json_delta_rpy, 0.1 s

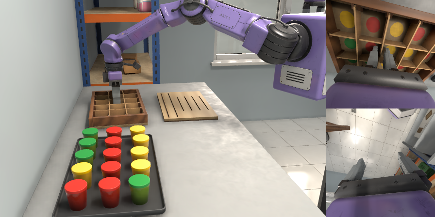R 383 -398 301, 0 0 -100, 0 100 0, 94. L 547 558 38, 0 0 -100, -93 38 0, 20. Base. Camera -525 1014 425, 79 -50 -35, -53 -85 -1

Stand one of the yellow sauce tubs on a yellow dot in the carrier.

{"left": {"position": {"x": -3.1, "y": 0.5, "z": 17.8}, "rotation": {"roll": 0.0, "pitch": 0.0, "yaw": -0.3}}}
